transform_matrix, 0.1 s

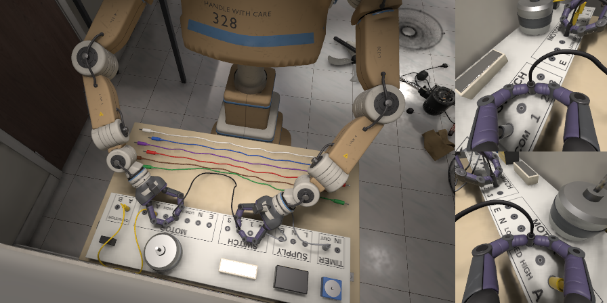R 576 -125 56, 45 68 -58, 85 -52 5, 7, tips 0 -13 130, 0 11 130. L 574 60 55, 46 -68 -58, -84 -54 -3, 7, tips 0 13 130, 0 -11 131. Base. Camera 738 98 890, -44 -13 -89, -20 98 -4
right matrix: 0.271 0.850 0.452 0.576 0.515 -0.524 0.678 -0.125 0.813 0.049 -0.580 0.056; gripper: 0.007; thumb: 0.000 -0.013 0.130; index: 0.000 0.011 0.130
left matrix: 0.294 -0.840 0.456 0.574 -0.499 -0.542 -0.676 0.060 0.815 -0.029 -0.579 0.055; gripper: 0.007; thumb: 0.000 0.013 0.130; index: 0.000 -0.011 0.131
base: 0.000 0.000 0.000

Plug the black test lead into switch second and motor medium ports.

right matrix: 0.283 0.849 0.446 0.574 0.518 -0.526 0.674 -0.127 0.807 0.040 -0.589 0.046; gripper: 0.000; thumb: 0.000 0.007 0.116; index: 0.000 -0.019 0.107
left matrix: 0.305 -0.839 0.451 0.572 -0.503 -0.544 -0.672 0.062 0.809 -0.022 -0.587 0.047; gripper: 0.000; thumb: 0.000 -0.007 0.115; index: 0.000 0.018 0.107
